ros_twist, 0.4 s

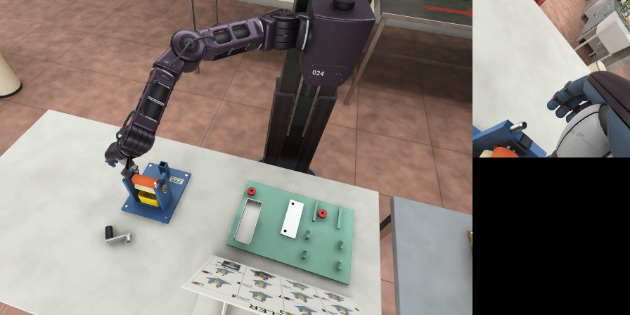R 452 -594 182, -12 1 -99, -21 -98 2, 60, tips 12 3 105, 18 76 105, 3 75 105, -10 76 102, -23 76 91. Base. Camera 891 -237 860, -60 -4 -80, -9 100 3

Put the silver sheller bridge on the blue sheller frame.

twist: {linear: {x: -0.001, y: 0.000, z: 0.126}, angular: {x: -0.01, y: -0.06, z: -0.03}}
gripper: {position: 0.060}
thumb: {thumb_x: 0.000, thumb_y: 0.000, thumb_z: 0.000}
index: {index_x: 0.000, index_y: 0.000, index_z: 0.000}
middle: {middle_x: 0.000, middle_y: 0.000, middle_z: 0.000}
ring: {ring_x: 0.000, ring_y: 0.000, ring_z: 0.000}
little: {little_x: 0.000, little_y: 0.000, little_z: 0.000}
cmd_vel: {linear: {x: 0.000, y: 0.000}, angular: {z: 0.000}}
